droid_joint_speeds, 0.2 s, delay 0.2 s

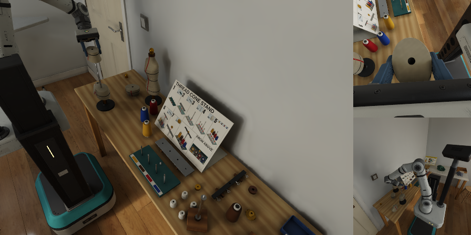R joints 72 10 116 -39 81 -47, 36 -382 373, -69 12 -71, 17 99 0, 59. Torso joints 532. Base. Camera -1047 -66 919, 55 -47 -69, -61 -79 5

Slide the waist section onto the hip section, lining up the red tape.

[0.00, 0.21, 0.18, -0.05, -0.30, 0.25, 0.50, 0.000, 0.000, 0.000, 0.00]
